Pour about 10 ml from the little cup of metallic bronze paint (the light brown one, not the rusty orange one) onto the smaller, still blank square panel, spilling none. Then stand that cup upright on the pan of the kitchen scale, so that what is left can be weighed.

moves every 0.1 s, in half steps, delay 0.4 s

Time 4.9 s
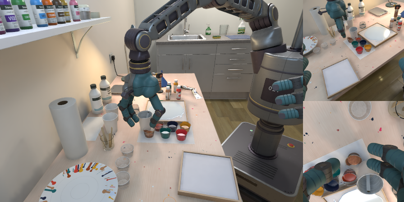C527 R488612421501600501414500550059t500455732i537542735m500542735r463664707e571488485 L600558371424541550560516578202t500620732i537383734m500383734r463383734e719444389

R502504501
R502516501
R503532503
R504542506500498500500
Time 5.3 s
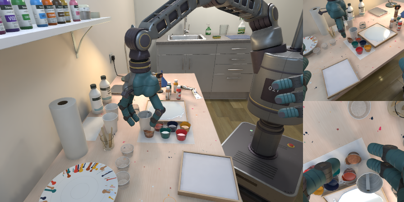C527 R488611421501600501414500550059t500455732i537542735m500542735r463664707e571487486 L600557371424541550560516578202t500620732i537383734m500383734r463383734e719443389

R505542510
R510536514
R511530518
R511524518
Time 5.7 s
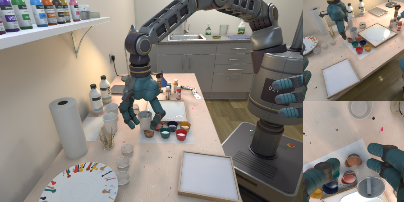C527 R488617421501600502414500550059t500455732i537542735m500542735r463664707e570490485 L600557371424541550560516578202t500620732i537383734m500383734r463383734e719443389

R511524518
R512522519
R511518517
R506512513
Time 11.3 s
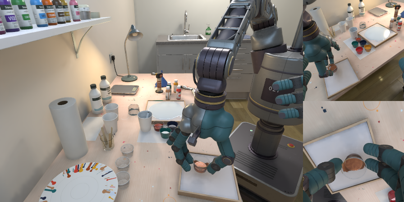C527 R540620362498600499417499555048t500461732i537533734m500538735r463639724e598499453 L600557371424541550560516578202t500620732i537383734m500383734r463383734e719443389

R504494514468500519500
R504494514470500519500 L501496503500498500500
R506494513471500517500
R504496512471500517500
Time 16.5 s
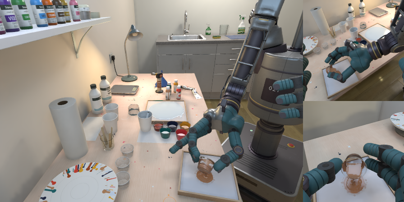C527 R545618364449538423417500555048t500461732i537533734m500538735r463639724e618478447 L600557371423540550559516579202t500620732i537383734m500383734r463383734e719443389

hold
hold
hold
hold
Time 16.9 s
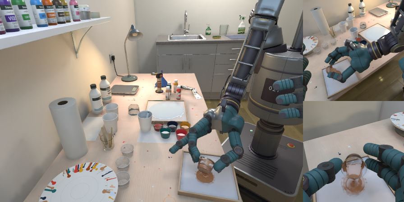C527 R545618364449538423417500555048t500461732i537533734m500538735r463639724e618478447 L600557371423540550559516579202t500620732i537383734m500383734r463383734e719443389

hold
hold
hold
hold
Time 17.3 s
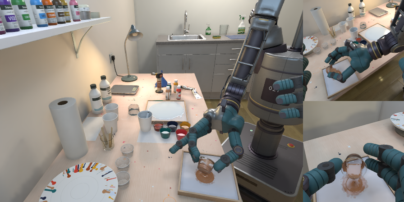C527 R545618364449538423417500555048t500461732i537533734m500538735r463639724e618478447 L600557371423540550559516579202t500620732i537383734m500383734r463383734e719443389

hold
hold
hold
R498494499506500496500
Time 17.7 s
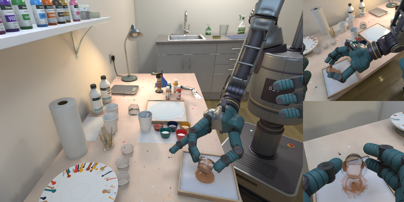C527 R545618364449538423417500555048t500461732i537533734m500538735r463639724e618478447 L600557371423540550559516579202t500620732i537383734m500383734r463383734e719443389

R496492499514500490500
R497490497517500487500
R497492497520500486500
R495492496524500485500
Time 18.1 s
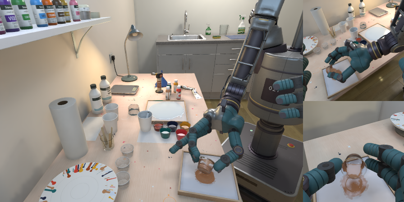C527 R545618364449538423417500555048t500461732i537533734m500538735r463639724e618478447 L600557371423540550559516579202t500620732i537383734m500383734r463383734e719443389

R495492496527500484500
R495492496527500482500
R495492496528500480500
R493492495530500481500
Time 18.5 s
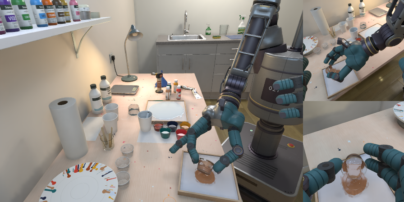C527 R544618363453552429417501555048t500461732i537533734m500538735r463639724e618470451 L600557371423540550559516579202t500620732i537383734m500383734r463383734e719443389

R495494496530498481500
R495494496530498481500
R493496495531500479500
R493496495531500479500
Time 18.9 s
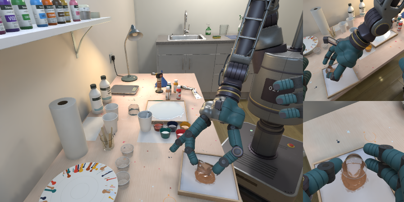C527 R544618362461571442417500556048t500461732i537533734m500538735r463639724e616462457 L600557371423540550559516579202t500620732i537383734m500383734r463383734e719443389

R495498496528500480500e447550505
R497498497526500481500
R496500499526498481500
R499500497526498481500
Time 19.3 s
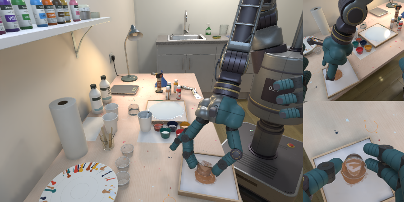C527 R543618360473588460417500556048t500461732i537533734m500538735r463639724e609461462 L600557371423540549559516579202t500620732i537383734m500383734r463383734e720443389

R497502497523500483500
R499504497520500484500
R501504498520500486500
R499504497517498489500
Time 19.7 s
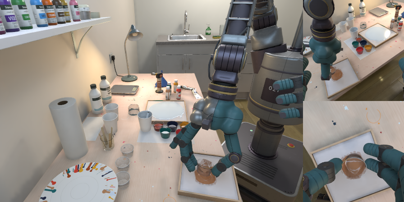C527 R542618360486597480417499555048t500461732i537533734m500538735r463639724e601472461 L600557371423541549559516579202t500620732i537383734m500383734r463383734e720443389

R502504501513498492500
R505504504508500494500
L501496504
hold
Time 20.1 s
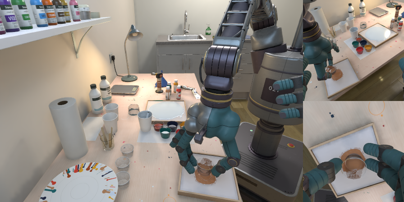C527 R542618359498600497417500556048t500461732i537533734m500538735r463639724e598492455 L600557371423541549559516579202t500620732i537383734m500383734r463383734e720443389

hold
hold
hold
hold
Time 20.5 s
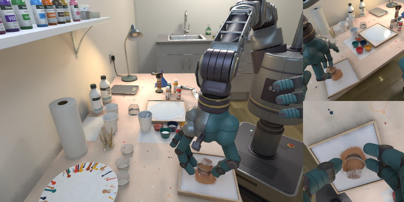C527 R542619359502600502417500556048t500461732i537533734m500538735r463639724e599508451 L600557371423540550559516579202t500620732i537383734m500383734r463383734e720443389

hold
hold
hold
hold
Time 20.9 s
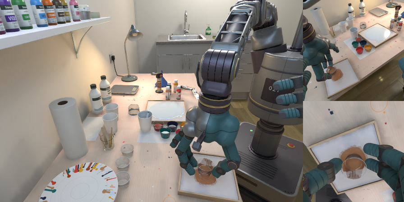C527 R542620359501600502417500555048t500461732i537533734m500538735r463639724e599508451 L600557371423540550559516579202t500620732i537383734m500383734r463383734e720443389

hold
hold
hold
hold
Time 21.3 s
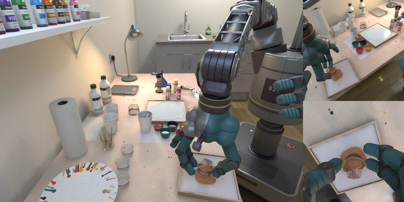C527 R542620359501600502417500555048t500461732i537533734m500538735r463639724e599508451 L600557371423540550559516579202t500620732i537383734m500383734r463383734e720443389

R502496507
hold
hold
hold
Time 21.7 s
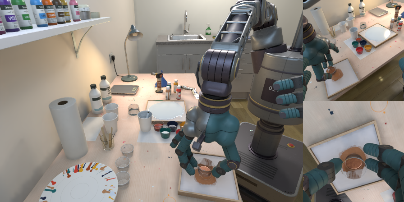C527 R542620359501600502417500555048t500461732i537533734m500538735r463639724e599508451 L600557371423540550559516579202t500620732i537383734m500383734r463383734e720443389

R502496505
hold
R502494513
R498490525
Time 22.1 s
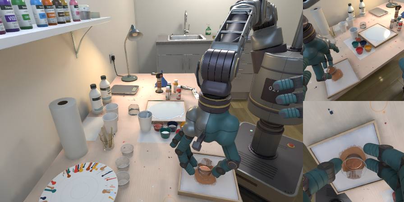C527 R542619360501600502417500555048t500461732i537533734m500538735r463639724e599507451 L600557371423540550559516579202t500620732i537383734m500383734r463383734e720443389

R493484544498504499500
R488478564498506499500
R483474585500506500500
R479472598500508500500
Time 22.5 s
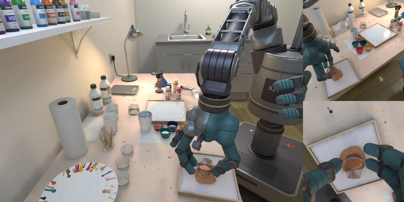C527 R542620361501600502417500555048t500461732i537533734m500538735r463639724e598505452 L600557371423540550559516579202t500620732i537383734m500383734r463383734e720443389

R474472605500508500500
R471472608501508498500
R470474610503508499500
R468476610503510499500
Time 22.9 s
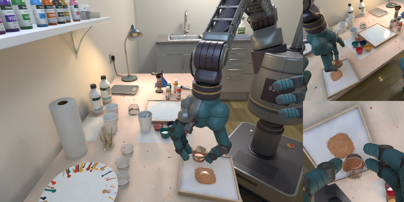C527 R539616375500600501419500559048t500461732i537533734m500538735r463639724e595486459 L600557371423540550559516579202t500620732i537383734m500383734r463383734e720443389

R467480607503508499500
R465482606503508499500
R463484606503508497500
R461484607503508499500
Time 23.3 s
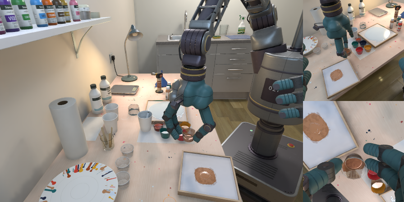C527 R533611398500600500423500564048t500461732i537533734m500538735r463639724e591467473 L600557371423540550560516579202t500620732i537383734m500383734r463383734e719444389

R459486606503508499500e474486557
R459488604503508499500
R458492604503508499500
R456492603501506498500
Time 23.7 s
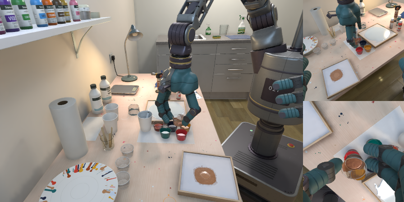C527 R525608420500600499427500568048t500461732i537533734m500538735r463639724e587456487 L600557371423540550560516579202t500620732i537383734m500383734r463383734e719444389

R454494603503506499500
R452496602502506501500
R451498599502508501500
R450500601502508501500
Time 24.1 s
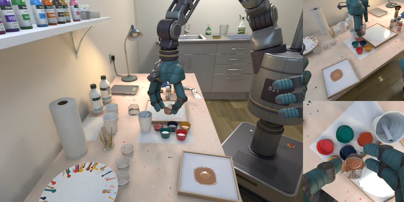C527 R516607443500600499431500572048t500461732i537533734m500538735r463639724e583451500 L600557371423540550559516579202t500620732i537383734m500383734r463383734e720444389

R449500599502506501500
R447502598500506500500
R448506596500506500500
R446506595501506503500e469524546
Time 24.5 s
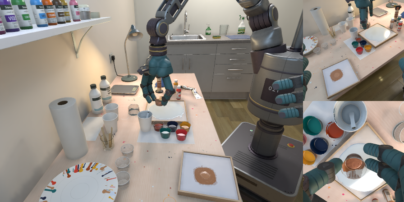C527 R505607465500600500435500576048t500461732i537533734m500538735r463639724e579449512 L600557371423540550559516579202t500620732i537383734m500383734r463383734e720444389

R446506595501506503500e470524545
R445506597501506503500e472528539
R446506595499506502500e472530537
R446506594499506502500
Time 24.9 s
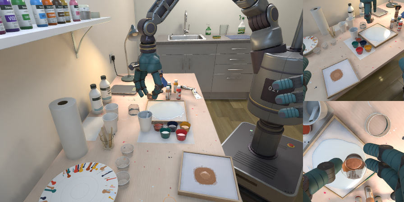C527 R493608486500600499438501578048t500461732i537533734m500538735r463639724e573451522 L600557371423541550559516579202t500620732i537383734m500383734r463383734e720444389

R446504594501506503500
R448506594501506503500
R447506592
R448508590501504503500
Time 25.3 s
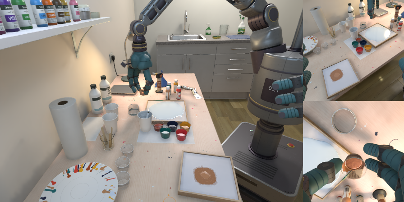C527 R481610506500600499441501581048t500461732i537533734m500538735r463639724e568456533 L600557371423541550559516579202t500620732i537383734m500383734r463383734e719444389

R447508585501506503500
R448510583501506503500
R448512582501506504500
R450514578
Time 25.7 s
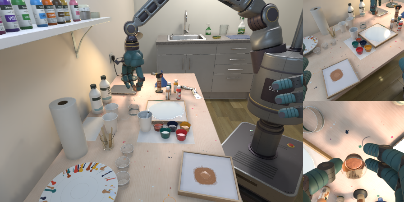C527 R468612527500600499444501583048t500461732i537533734m500538735r463639724e562463541 L600557372423541549559516579202t500620732i537383734m500383734r463383734e719443389

R449514573501504504500
R450516571501504503500
R451520568501504503500
R454522560501504504500
